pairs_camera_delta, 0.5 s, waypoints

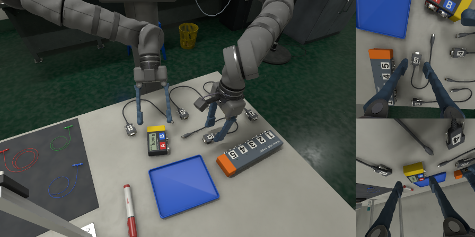R -75 1 636, 7 99 11, 100 -7 2, 76. L 117 37 636, -10 65 75, -37 -73 58, 44. Camera 568, 2 -63 -78

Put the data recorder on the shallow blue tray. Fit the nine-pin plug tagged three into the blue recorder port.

R: position x=+0 y=+27 z=+37 rotation rx=-3.0 ry=-4.0 rz=-1.0 | L: position x=-2 y=+20 z=+24 rotation rx=+0.1 ry=+0.6 rz=+0.7
